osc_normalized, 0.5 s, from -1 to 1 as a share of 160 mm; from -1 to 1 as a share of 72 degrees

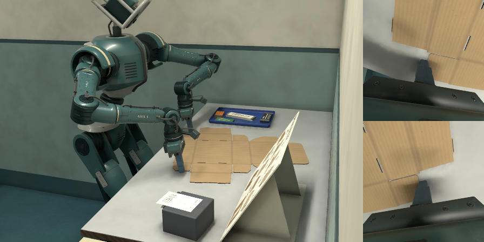R 461 -258 15, 18 4 -98, 34 -94 2, 0. L 318 115 14, 16 7 -99, 35 -94 -1, 0. Base. Camera 1124 -1503 699, -44 83 -33, 89 46 -3

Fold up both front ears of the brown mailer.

[-0.190, 0.093, -0.002, 0.000, 0.001, -0.119, 1.00, 0.178, 0.186, 0.000, 0.004, 0.000, -0.122, 0.99, 0.000, 0.000, 0.000]
